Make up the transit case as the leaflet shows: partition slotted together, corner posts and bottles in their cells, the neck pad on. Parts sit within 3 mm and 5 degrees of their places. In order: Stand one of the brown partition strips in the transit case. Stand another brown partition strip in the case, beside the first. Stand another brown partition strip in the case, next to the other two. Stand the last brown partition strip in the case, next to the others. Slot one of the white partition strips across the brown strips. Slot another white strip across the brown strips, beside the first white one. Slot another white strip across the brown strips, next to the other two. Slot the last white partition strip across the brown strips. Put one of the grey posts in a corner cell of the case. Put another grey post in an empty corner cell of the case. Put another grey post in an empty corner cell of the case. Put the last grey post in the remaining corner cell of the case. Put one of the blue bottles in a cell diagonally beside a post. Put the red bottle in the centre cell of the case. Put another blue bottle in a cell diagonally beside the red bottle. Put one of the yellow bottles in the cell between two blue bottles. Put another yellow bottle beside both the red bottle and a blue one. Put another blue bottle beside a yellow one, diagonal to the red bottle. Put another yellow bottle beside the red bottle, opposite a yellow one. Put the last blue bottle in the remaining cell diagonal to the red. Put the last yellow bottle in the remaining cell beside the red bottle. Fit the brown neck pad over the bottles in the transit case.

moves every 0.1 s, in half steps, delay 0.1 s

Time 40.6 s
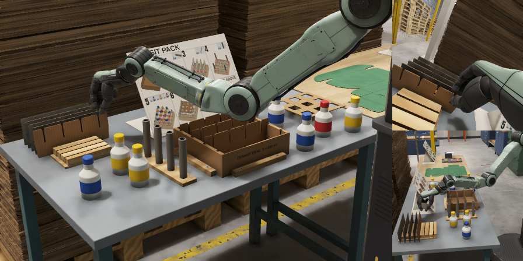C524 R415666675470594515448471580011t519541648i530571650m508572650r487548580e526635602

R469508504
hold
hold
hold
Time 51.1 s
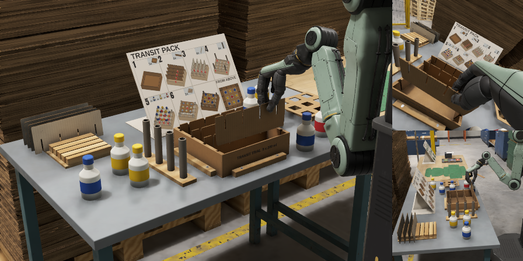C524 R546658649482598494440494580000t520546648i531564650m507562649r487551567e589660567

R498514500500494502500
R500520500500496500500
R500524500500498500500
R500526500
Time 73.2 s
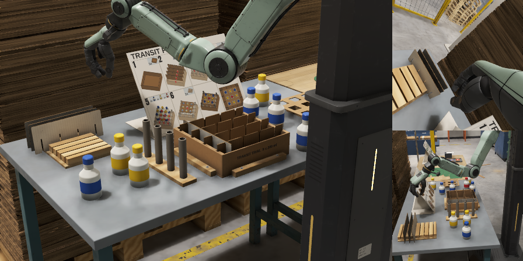C524 R416642688511598515417500556012t519540649i531572650m508572650r487549579e508615633

R440532526502526500500
R448532521502522500500
R455530520500518502500
R457532520500518502500
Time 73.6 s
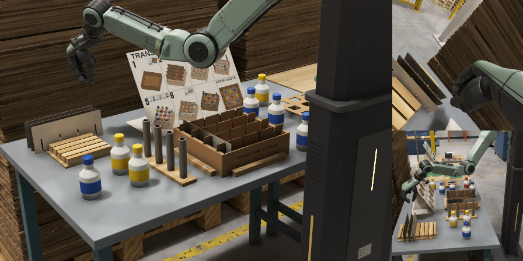C524 R403648693514598513430501571012t519540649i531572650m508572650r487549579e496605635

R459530518502518500500
R465530515500516500500
R476522511500510500500
hold
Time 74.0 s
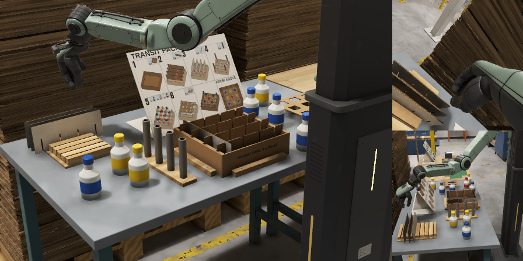C524 R394654697516598510440501580012t519540649i531572650m508572650r487549579e486592638

hold
hold
hold
hold
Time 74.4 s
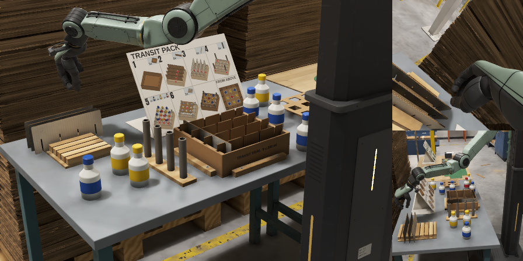C524 R393655697515598511440501580012t519540649i531572650m508572650r487549579e486593638

R500504500500502500500
R502504502
hold
R500500500
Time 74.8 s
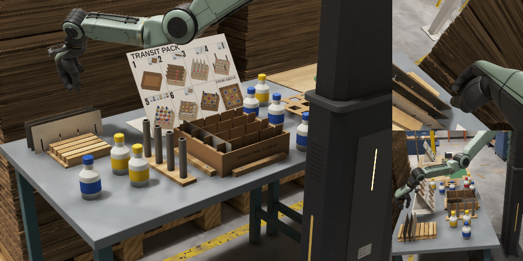C524 R394655697516598511441501580012t519540649i531572650m508572650r487549579e486592638

hold
hold
R500500500
R500510500e502512500
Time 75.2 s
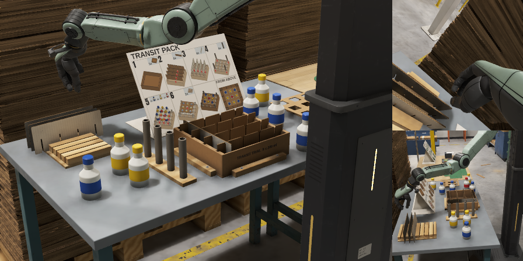C524 R393655697516598511441501580012t519540649i531572650m508572650r487549579e486592638

R502526500e502528500
R502540500e502538500
R500544502e500540500
R498542500e500542500
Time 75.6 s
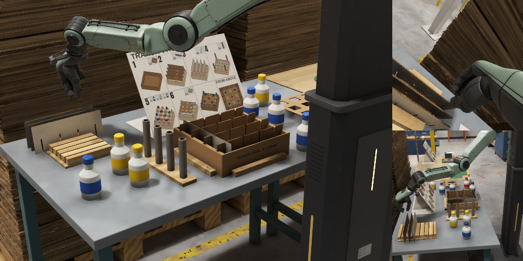C524 R394664697516598511441501580012t519540649i531572650m508572650r487549579e486600638

R500532500e500542500
R500516500
hold
R500498500
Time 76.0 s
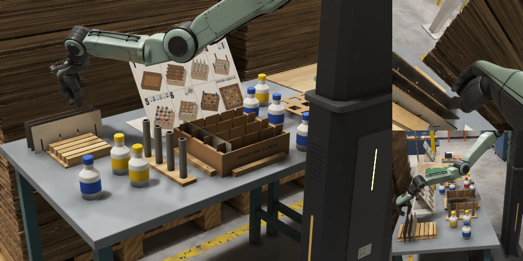C524 R393668697516598511441500580012t519540649i531572650m508572650r487549579e486605638

hold
hold
R500514498500498500500
R501526496
R501530496
